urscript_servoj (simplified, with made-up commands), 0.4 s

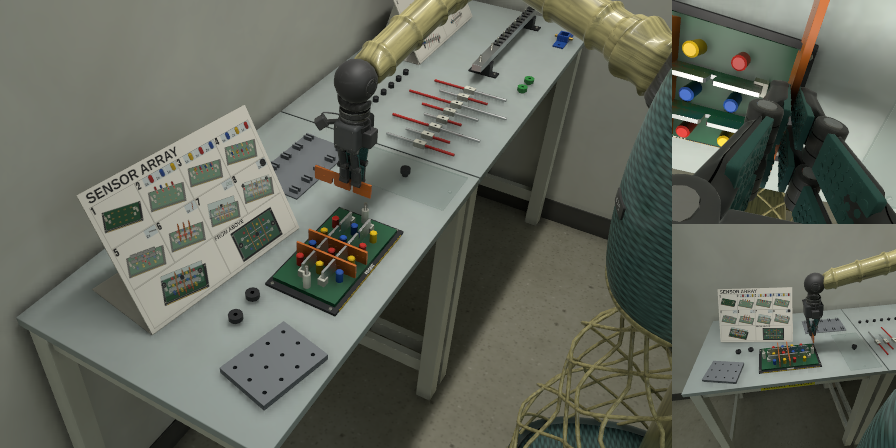R joints 105 50 65 112 94 75 -99, 693 -226 131, 0 0 -100, -39 -92 0, 4. Torso joints 709. Camera 549 1049 1058, 11 -76 -64, -99 -15 1
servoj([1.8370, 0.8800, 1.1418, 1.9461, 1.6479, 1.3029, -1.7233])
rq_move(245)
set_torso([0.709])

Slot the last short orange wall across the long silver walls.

servoj([1.8184, 0.7701, 1.1698, 1.9938, 1.6455, 1.2828, -1.5741])
rq_move(255)
set_torso([0.711])
